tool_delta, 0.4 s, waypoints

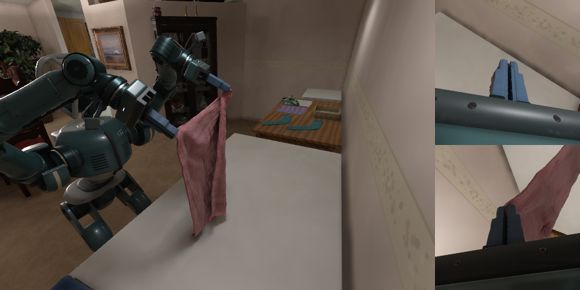R -112 179 420, 75 66 -1, -57 66 50, 3. L 24 116 610, 86 50 -7, -8 -1 -100, 3. Base. Camera 1422, -1 46 89, 100 2 0

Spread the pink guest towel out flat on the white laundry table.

R497468505501505490503 L498494509502500499498 B500500500
